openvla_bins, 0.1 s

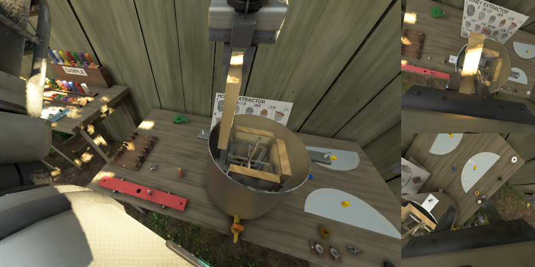R 471 97 283, 19 55 81, 64 55 -53, 62. L 79 -147 306, 8 42 91, 97 16 -16, 28. Base. Head 26 46. Camera 669, 0 -69 -72

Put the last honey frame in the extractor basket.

128 128 128 128 128 128 143 130 141 141 129 130 129 1 128 128 128 128 128
